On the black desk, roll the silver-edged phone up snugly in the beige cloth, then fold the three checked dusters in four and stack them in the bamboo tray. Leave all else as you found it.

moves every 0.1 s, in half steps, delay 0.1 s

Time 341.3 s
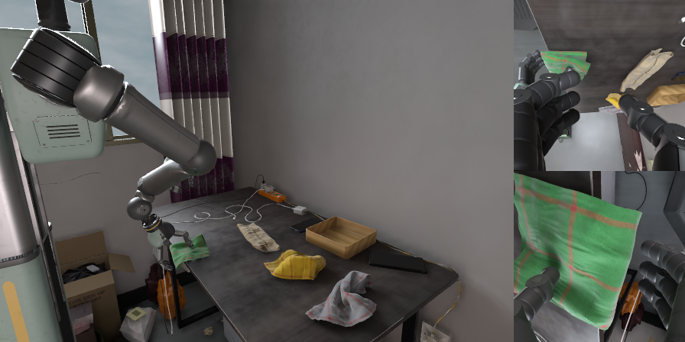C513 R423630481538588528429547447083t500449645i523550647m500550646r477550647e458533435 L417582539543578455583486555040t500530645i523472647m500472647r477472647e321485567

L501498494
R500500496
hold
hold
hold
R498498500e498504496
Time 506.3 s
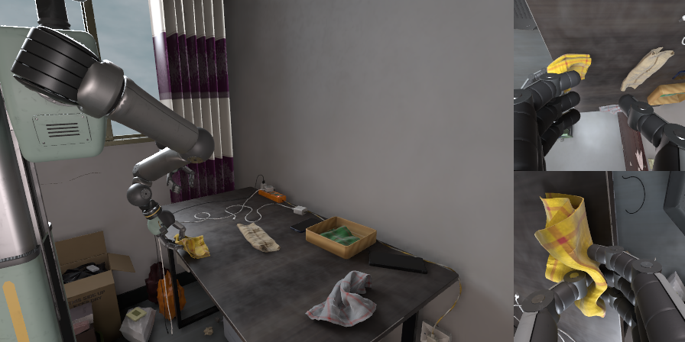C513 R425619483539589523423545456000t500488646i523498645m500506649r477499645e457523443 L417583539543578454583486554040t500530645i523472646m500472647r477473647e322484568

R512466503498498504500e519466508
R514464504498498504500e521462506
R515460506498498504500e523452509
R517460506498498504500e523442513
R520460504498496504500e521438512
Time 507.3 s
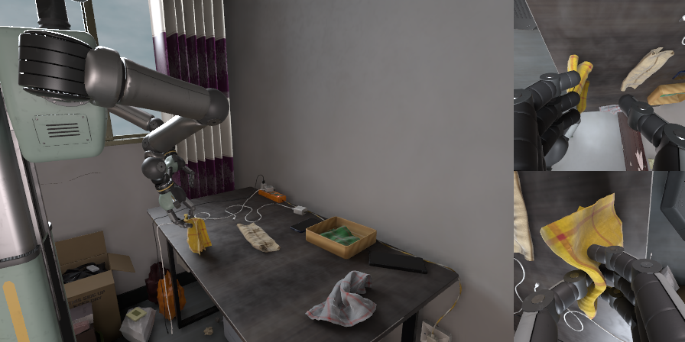C513 R434599487532593520422537450000t500488646i523498645m500506649r477499645e469496446 L417582539543578454583486554040t500530645i523472646m500472647r477473647e322485568

R532468506498496502500e524468483
R532472506e524474481
R534474504500498502500
R538474504
R538478504
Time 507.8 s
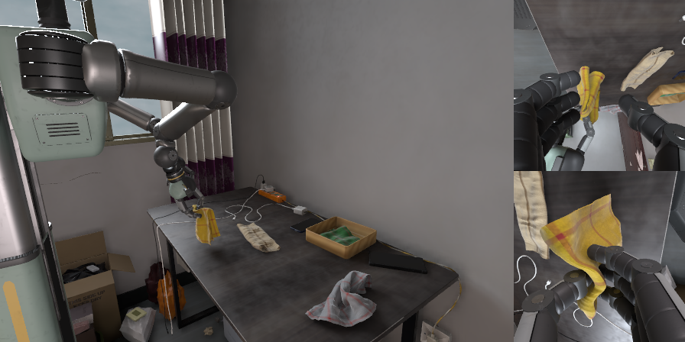C513 R443592489529594520423535447000t500488646i523498645m500506649r477499645e476488440 L417583539543578454583486554040t500530645i523472646m500472647r477473647e322484568

R534482504500498500500
R532484504
R528488501500498500500
R524490501
R520490500
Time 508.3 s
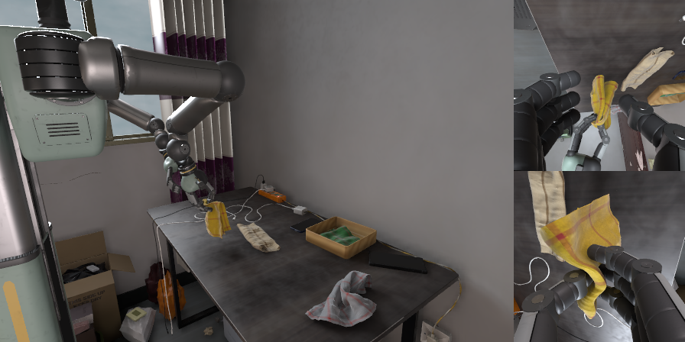C513 R452588490529594520423535446000t500488646i523498645m500506649r477499645e481484435 L417583539543578454583486554040t500530645i523472646m500472647r477473647e322484568

R518492500
R512496499
R508496499500498502500
hold
R500498498500500500500
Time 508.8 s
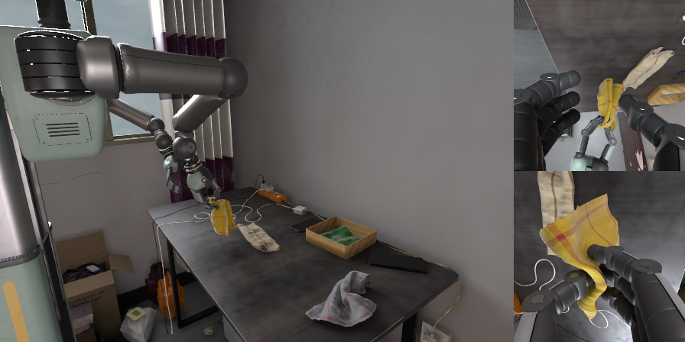C513 R456586491528594520423534445000t500488646i523498645m500506649r477499645e482483433 L417583539543578454583486554040t500530645i523472646m500472647r477473647e322484568

hold
hold
hold
B501500500
B509500500
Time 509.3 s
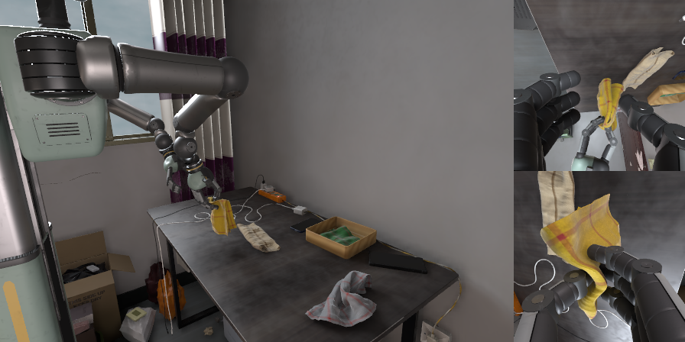C513 R456586491528594520423534446000t500488646i523498645m500506649r477499645e482483433 L417583539543578454583486554040t500530645i523472646m500472647r477473647e322484568

B522500500
B534500500
B541500500
B542500500
B535500500
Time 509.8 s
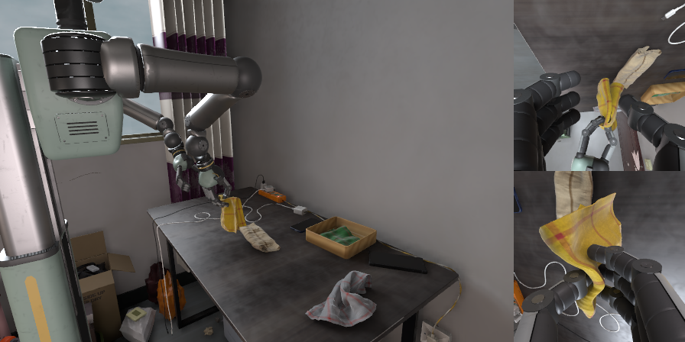C513 R470587498528594520423534446000t500488646i523498645m500506649r477499645e498483441 L431583546543578454583486554040t500530645i523472646m500472647r477473647e338484576

B523500500
B509500500
hold
hold
hold
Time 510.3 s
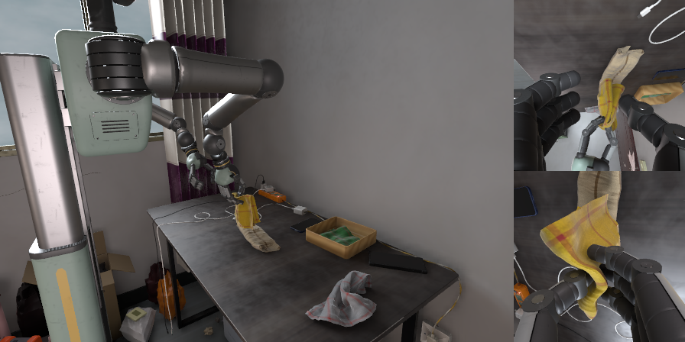C513 R477586501528594520424535445000t500488646i523498645m500506649r477499645e503483444 L438582549543578454583486554040t500530645i523472646m500472646r477473647e342484578

hold
hold
hold
hold
hold
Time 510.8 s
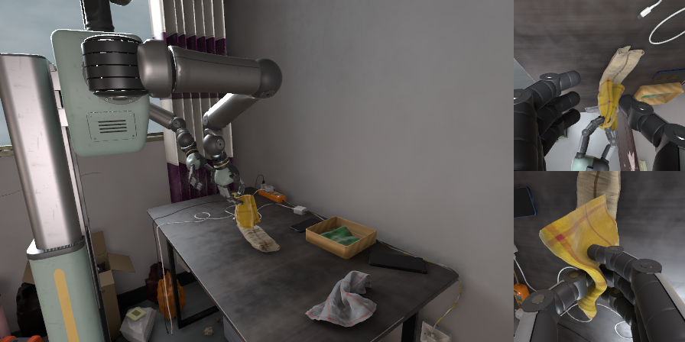C513 R478587502528594520423534446000t500488646i523498645m500506649r477499645e503483444 L438583550543578454583486554040t500530645i523472646m500472646r477473647e343484579

hold
hold
hold
hold
R503498494
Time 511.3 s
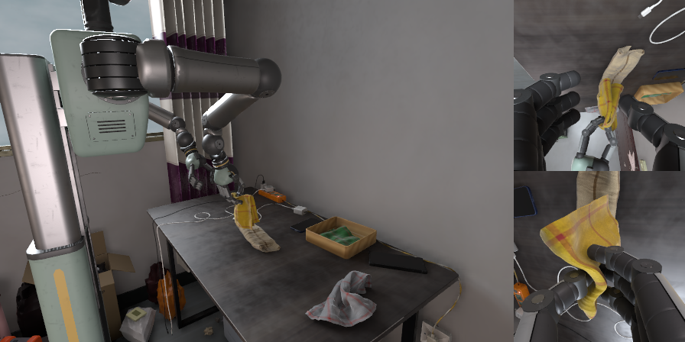C513 R477587502528594520423534446000t500488646i523498645m500506649r477499645e503483444 L438583550543578454583486554040t500530645i523472646m500472646r477473647e343484579

R507496493
R513496491
R519496488
R526496487
R530496485502498498500
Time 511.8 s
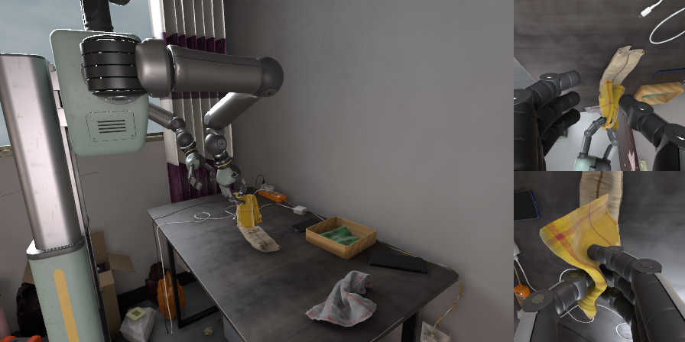C513 R481586500528594520423534446000t500488646i523498645m500506649r477499645e506482440 L438583550543578454583486554040t500530645i523472646m500472646r477473647e343484579

R534494484
R538494480
R545494479500500498500
R549494479
R553492480502498498500
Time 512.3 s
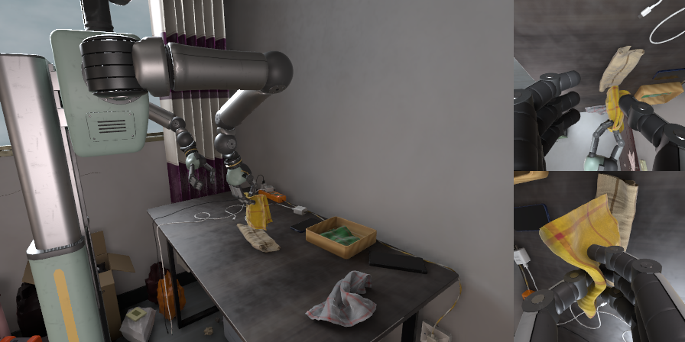C513 R492585496529593521424536445000t500488646i523498645m500506649r477499645e511480430 L438583549543578454583486554040t500530645i523472646m500472646r477473647e343484579

R557492480
R556494482
R556494484502500498500
R556494486502498496500
R556494486e508490467
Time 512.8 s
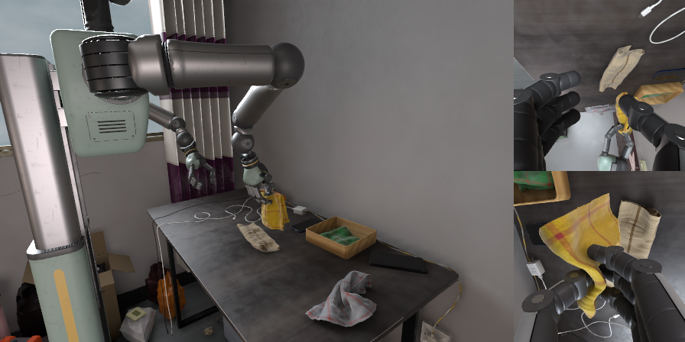C513 R507584492530593523425538445000t500488646i523498645m500506649r477499645e516478418 L438583549543578454583486554040t500530645i523472646m500472646r477473647e343484579

R556494486e507488473
R556494488502500498500
R559494491
R555498492502498498500
R555496494
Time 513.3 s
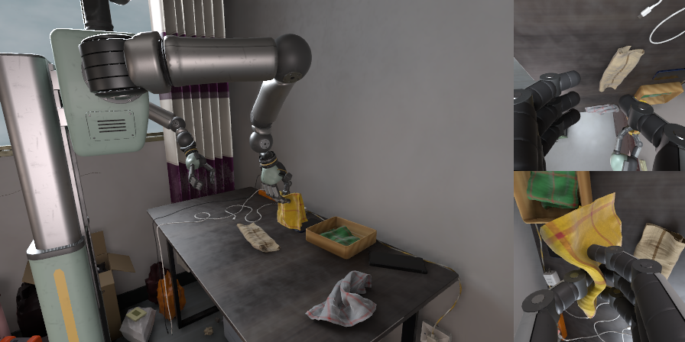C513 R523583489531592524427539445000t500488646i523498645m500506649r477499645e517476411 L438583549543578454583486554040t500530645i523472646m500472646r477473647e343484579

R557496494500498498500
R557498496502498496500
R555498498
R555498498502500496500
R557498498504500496500
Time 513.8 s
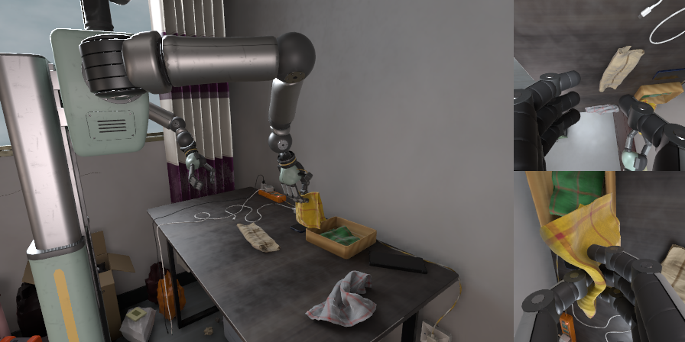C513 R539582489533591525428541444000t500488646i523498645m500506649r477499645e518477407 L438583550543578454583486554040t500530645i523472646m500472646r477473647e343484579

R556498500504500496500e502504502
R556498500502500496500e499498510
R556498502502500496500e501506512
R556498506505500494500
R553500508
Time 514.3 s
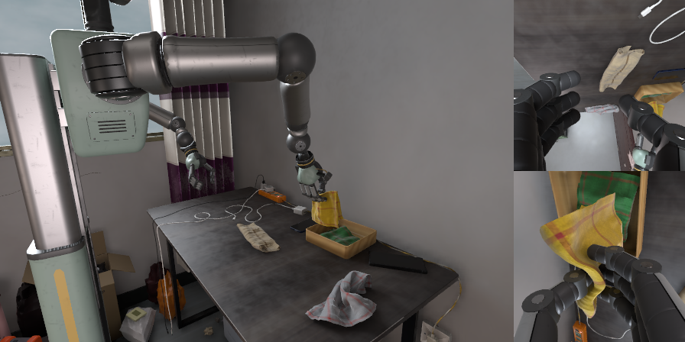C513 R555582490536589528430545445000t500488646i523498645m500506649r477499645e518478408 L438582550543578454583486554040t500530645i523472646m500472646r477473647e343484579

R555498510502500496500
R555498516504500496500
R552500520505500494500
R550502522
R546506521502500496500
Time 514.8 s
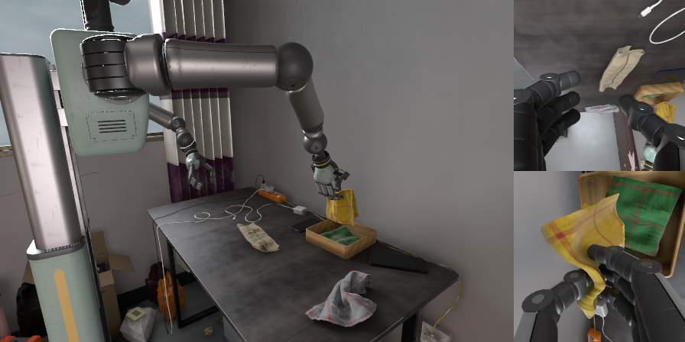C513 R570583495539587531431549446000t500488646i523498645m500506649r477499645e517482414 L438583550543578454583486554040t500530645i523472646m500472646r477473647e343484579

R542508519
R538510516502500496500
R529514513
R521518508
R514520504
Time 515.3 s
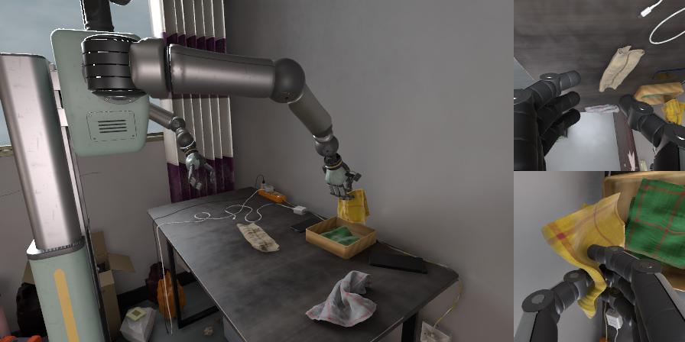C513 R581586501540586532432551447000t500488646i523498645m500506649r477499645e514489423 L438583550543578454583486554040t500530645i523472646m500472646r477473647e343484579

R508516501
R504514498
R500510500
R498504498
hold
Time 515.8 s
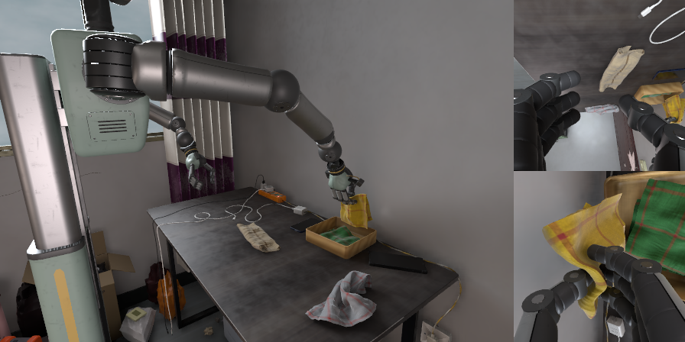C513 R583591502541586532433551447000t500488646i523498645m500506649r477499645e512493426 L438583550543578454583486554040t500530645i523472646m500472646r477473647e343484579

hold
hold
hold
hold
hold
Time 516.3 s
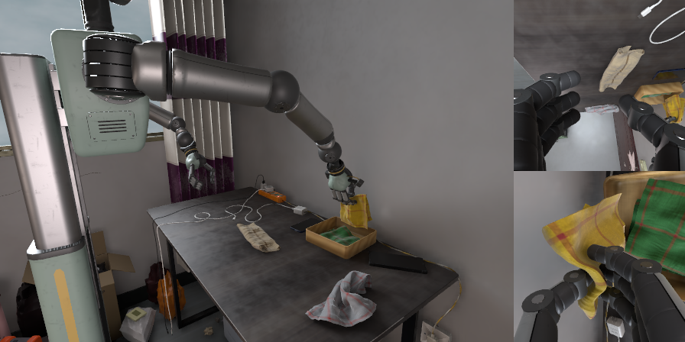C513 R583591501541586532433551447000t500488646i523498645m500506649r477499645e512493426 L438583550543578454583486554040t500530645i523472646m500472647r477473647e343484579

hold
hold
hold
hold
hold
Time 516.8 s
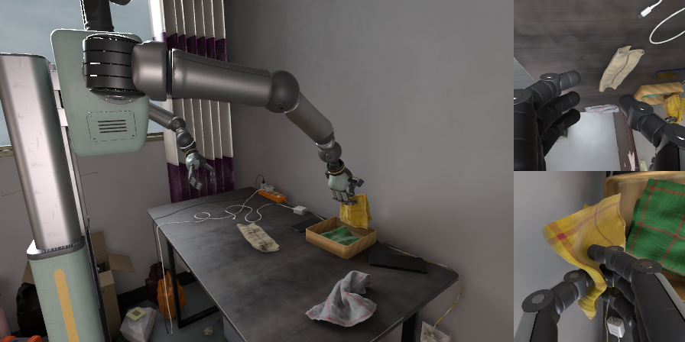C513 R583591501541586532433551447000t500488646i523498645m500506649r477499645e512493426 L438583550543578454583486554040t500530645i523472646m500472646r477473647e343484579

hold
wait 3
R500500498
R504502498
R506508501502500498500
R506512501
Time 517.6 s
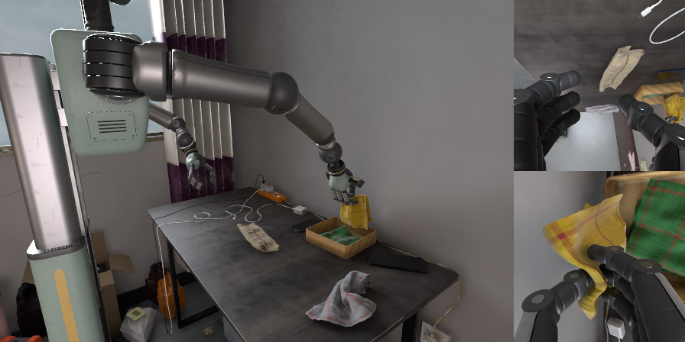C513 R584592502541585532433552447000t500488646i523498645m500506649r477499645e511494427 L438583550543578454583486554040t500530645i523472646m500472646r477473647e343484579

R504516498502502498500
R502520498
R500524496
R497524494
R491520489500500500500
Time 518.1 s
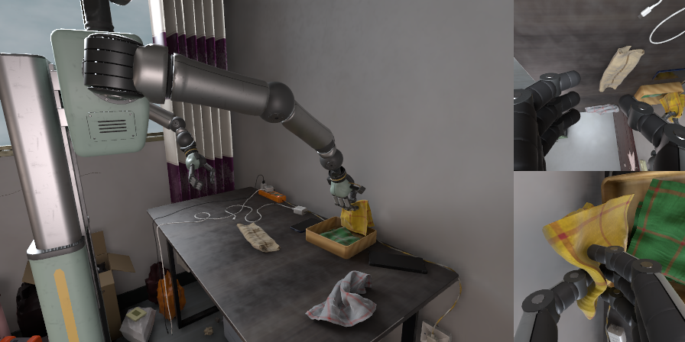C513 R585598502542585532433553448000t500488646i523498645m500506649r477499645e509500429 L438583550543578454583486554040t500530645i523472646m500472646r477473647e343484579

R486514484500500502500
R482512484498500502500
R482512484498500502500
R482512484498500504500
R480512484
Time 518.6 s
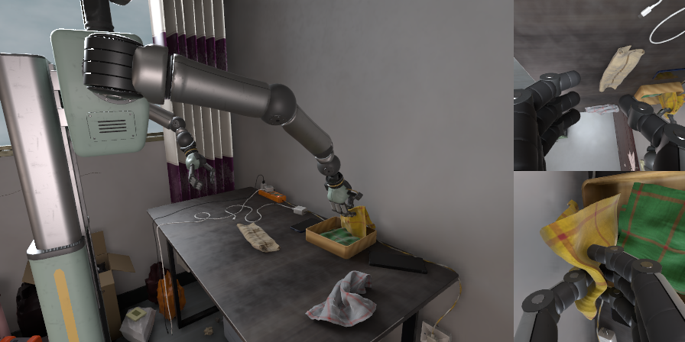C513 R581602498540586531432551447000t500488646i523498645m500506649r477499645e510500426 L438583549543578454583486554040t500530645i523472646m500472646r477473647e343484579

R480512484498500504500
R480510482
R480510484498500504500
R482512484498500504500
R482512484498500504500
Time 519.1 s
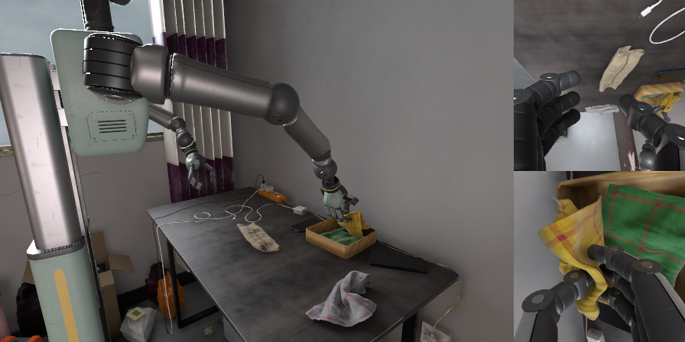C513 R576606495537588529430547446000t500488646i523498645m500506649r477499645e512500422 L438583549543578454583486554040t500530645i523472646m500472646r477473647e343484579

R482514484498500504500
R482512484498500504500
R481514486498500504500
R483512486495500506500
R484514484495500507500
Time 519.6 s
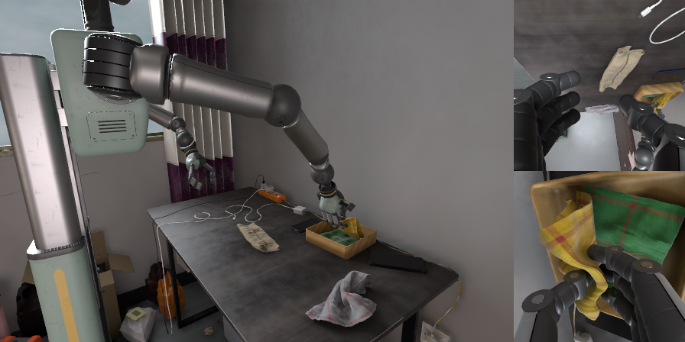C513 R571610491534590526428543445000t500488646i523498645m500506649r477499645e512501421 L438583549543578454583486554040t500530645i523472646m500472646r477473647e343484579

R483516486495500507500
R485516488495500507500
R489514491495500506500
R491514493495500506500
R494512495
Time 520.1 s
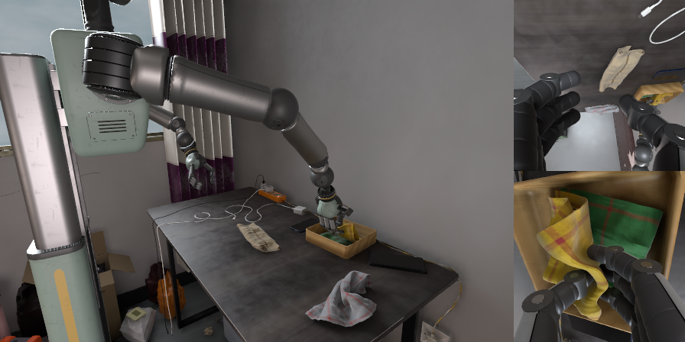C513 R568615489528594522426535443000t500488646i523498645m500506649r477499645e511504423 L438583550543578454583486554040t500530645i523472646m500472646r477473647e343484579

R496508496498500502500
hold
hold
hold
R502502500500498500500t500507496i500502500m500493496r500502500
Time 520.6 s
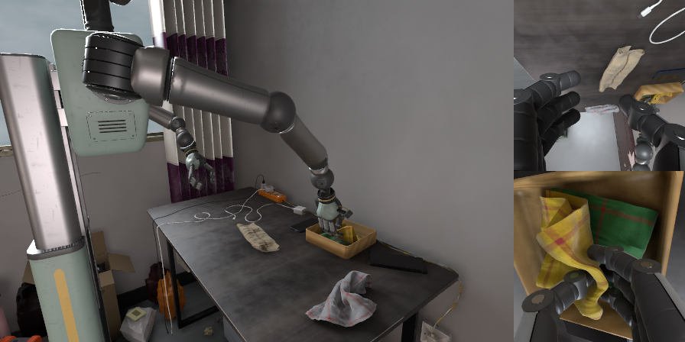C513 R568616488527594521425534443000t500488646i523498645m500506649r477499645e510505425 L438583550543578454583486554040t500530645i523472646m500472646r477473647e343484579

R504504502t500495499i500515502m500506498r500515502
Rt500482500i500527502m500521499r500529503
R498500498t500477500i500530501m500526498r500531501
R496498496
R496494496i500514499m500512499r500512499
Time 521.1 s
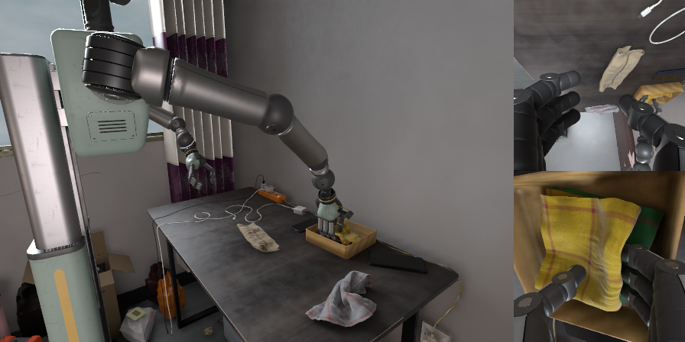C513 R568617489527594521426534442043t500469645i523528647m500530647r477530647e509506426 L438583550543578454583486554040t500530645i523472646m500472647r477473647e343484579

R496490496
R494488495m500503500
R495484493
R495480493
R495474493
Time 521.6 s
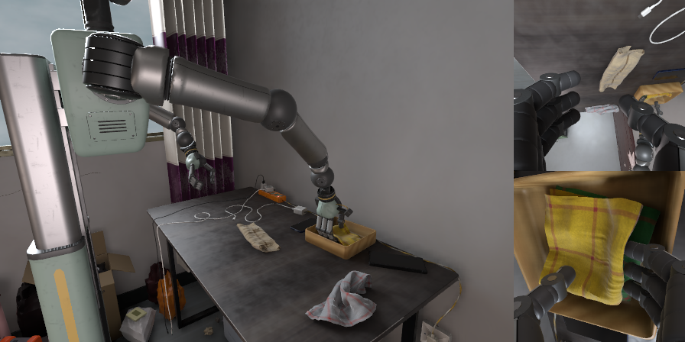C513 R567614488527594521426534442050t500465645i523533646m500533646r477533646e511502423 L438583550543578454583486554040t500530645i523472646m500472646r477473647e343484579

R493472495
R495466493m500499500
R493462491
R493456491
R493452493
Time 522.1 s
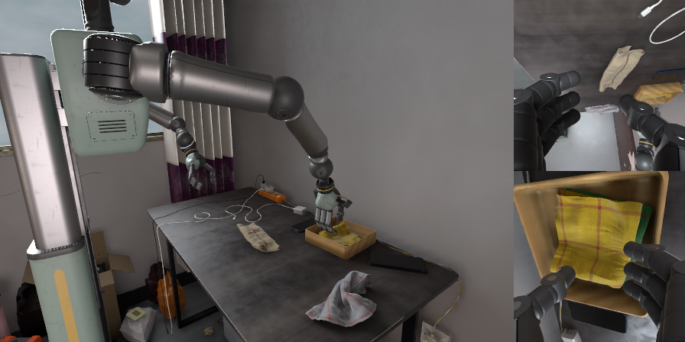C513 R566605487527594521426534442050t500465645i523533646m500533646r477533646e514495418 L438583550543578454583486554040t500530645i523472646m500472646r477473647e343484579

R493448491
R491446493
R491450491
R493452491
R491458489
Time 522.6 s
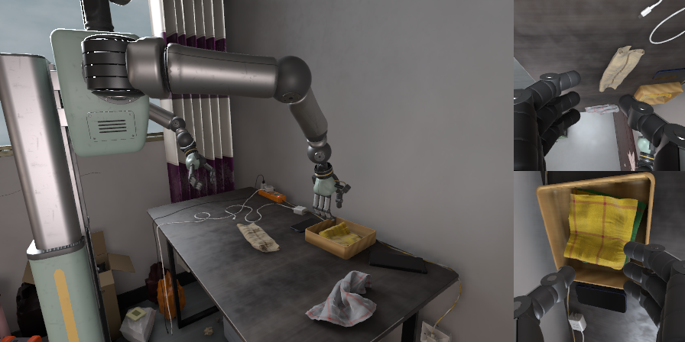C513 R564591485527594521426534442050t500465645i523533646m500533646r477533646e517486411 L438583550543578454583486554040t500530645i523472646m500472646r477473647e343484579

R489464491
R491474491
R493484493
hold
R498496496
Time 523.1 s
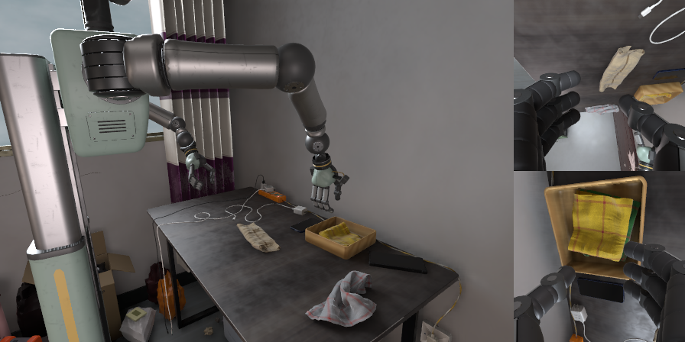C513 R562585484527594521426534442050t500465645i523533646m500533646r477533646e518481408 L438583550543578454583486554040t500530645i523472646m500472646r477473647e343484579

hold
hold
B499500500
B491500500
B476500500
B461500500
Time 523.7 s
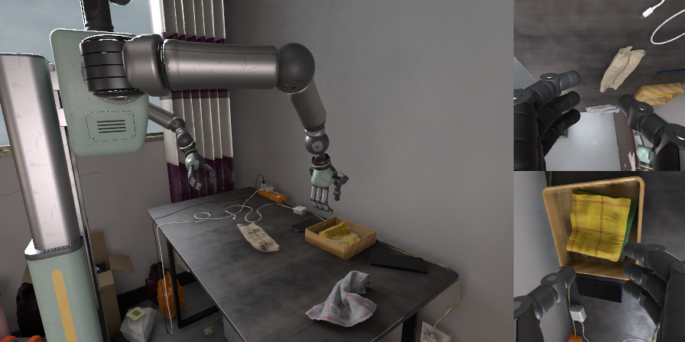C513 R559586483526594521426533442050t500465645i523533646m500533646r477533646e514481406 L436583548543578454583487554040t500530645i523472646m500472646r477473647e339484577

B452500500
B454500500
B464500500
B481500500
hold
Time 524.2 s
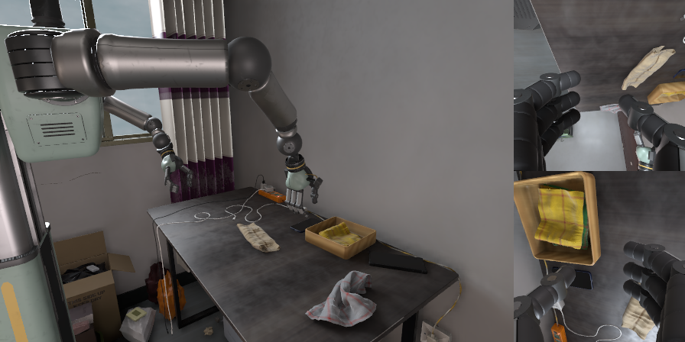C513 R538584472528594521426535442050t500465645i523533646m500533646r477533646e495482397 L414582537544578455583485554040t500530645i523472646m500472646r477473647e321484567

hold
hold
hold
hold
hold
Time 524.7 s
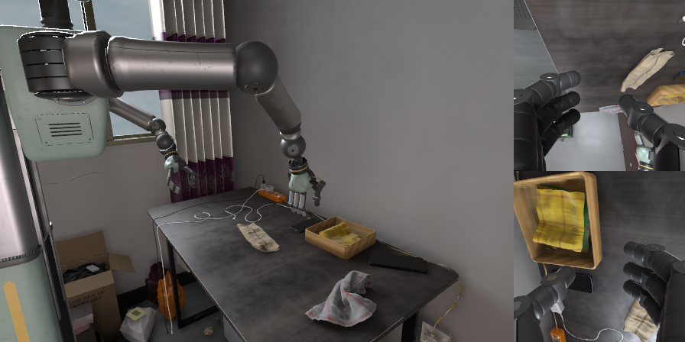C513 R540585473527594521426534442050t500465645i523533646m500533646r477533646e496481396 L417582538543578454583486554040t500530645i523472646m500472646r477473647e321484567

hold
hold
hold
hold
R497496490502504500500t500501500r500499500
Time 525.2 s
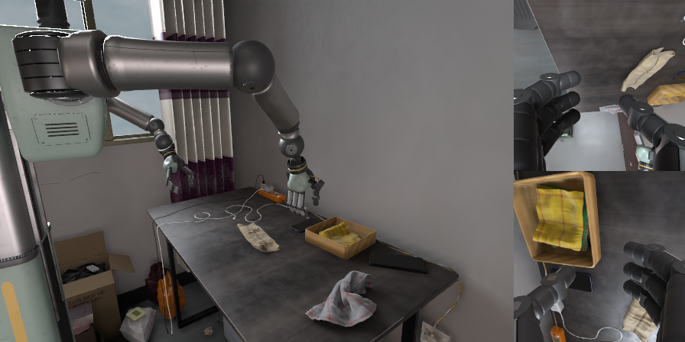C513 R540586473527594521426534442050t500465645i523533646m500533646r477533646e496481397 L417583538543578454583486554040t500530645i523472646m500472646r477473647e321484568

R498496484502506502500t500505499i500498500m500498500r500498500
R498498480504510504500t500501500i500500501m500499500r500499500
R501498476504514504500t500504499i500498500m500498500r500498500
R502500468505518507500t500500501m500499500r500499500
R502500462507522507500
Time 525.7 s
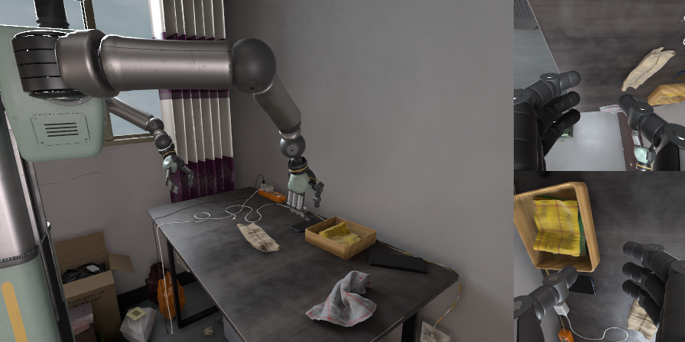C513 R540585467525594521419533452045t500468645i523532647m500531647r477531647e497482391 L416583538543578454583486554040t500530645i523472646m500472646r477473647e321484567

R501500454507526509500t500499500
R500498450509530509500
R500502448509530511500
R500504448509532511500
R500502448509534511500
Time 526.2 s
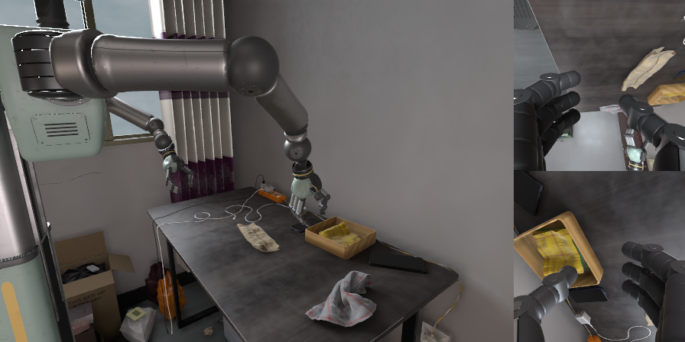C513 R541586455523595522406527479046t500467645i523531646m500531647r477531647e497484378 L416582538543578454583486554040t500530645i523472646m500472646r477473647e321484567

R500502448509534511500
R500504448509532511500
R500506448509532511500
R500504450511532511500
R499504452509532511500
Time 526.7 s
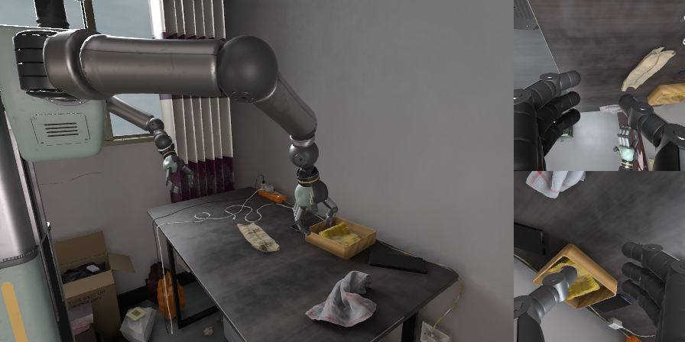C513 R541587441520595523402518512046t500467645i523531646m500531647r477531647e495487365 L416582538543578454583486554040t500530645i523472646m500472646r477473647e321484568

R497506451509532513500e492504467
R495506451509532511500
R497504453509534511500
R497506453511534511500
R497506455511532511500
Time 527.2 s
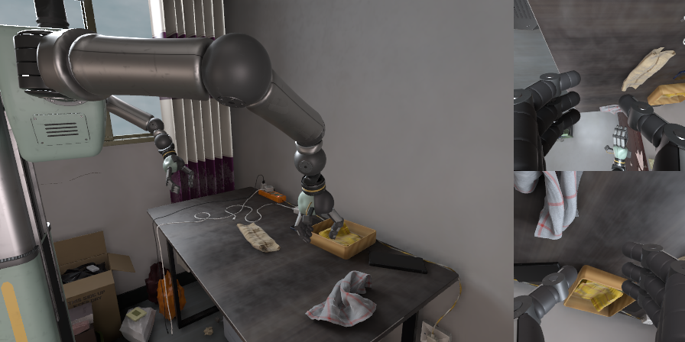C513 R541589428517595526410505543046t500467645i523531646m500531647r477531647e492488353 L416582538543578454583486554040t500530645i523472646m500472646r477473647e321484568

R495508453509532513500
R495508453509532513500
R493508455509530513500
R493508455511530513500
R493510453511532513500
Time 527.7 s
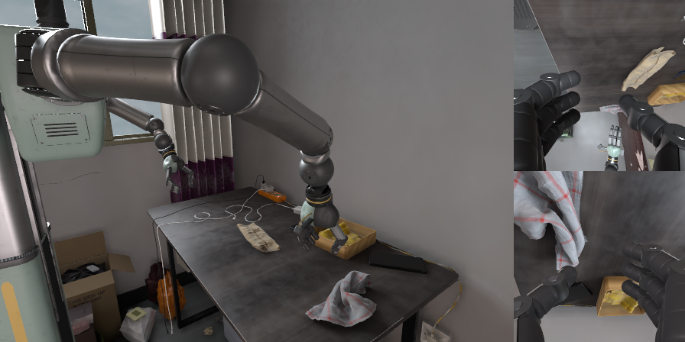C513 R539592416513595529427489567046t500467645i523531646m500531647r477531647e487491343 L417582538543578454583486554040t500530645i523472646m500472646r477473647e321484568

R493510453509532511500
R491512455509532511500
R491514457509532513500
R493516457511532513500
R494516461511532513500
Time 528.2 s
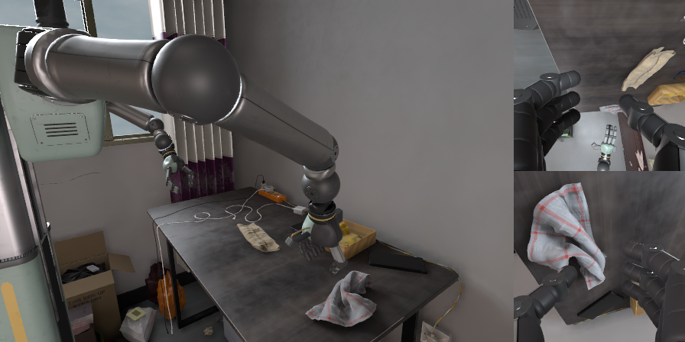C513 R538596404512593534453475585046t500467645i523531646m500531647r477531647e481493334 L417582538543578454583486554040t500530645i523472646m500472646r477473647e322484568

R492518461509532513500
R492518463509532513500
R492520465511532513500e488502485
R494522467511532513500
R495522471509532511500
